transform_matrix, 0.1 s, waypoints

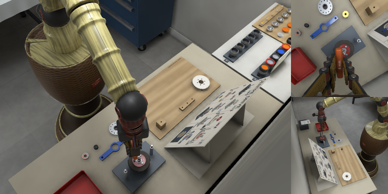R 667 -245 197, 0 0 -100, 67 74 0, 14. Base. Camera 908 -507 1039, -34 45 -83, 79 61 1
matrix: -0.740 0.672 0.000 0.667 0.672 0.740 -0.004 -0.245 -0.003 -0.003 -1.000 0.197; gripper: 0.014
base: 0.000 0.000 0.000

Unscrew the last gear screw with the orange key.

matrix: -0.059 0.998 0.004 0.668 0.998 0.059 -0.005 -0.246 -0.005 0.003 -1.000 0.202; gripper: 0.000
base: 0.000 -0.001 0.000
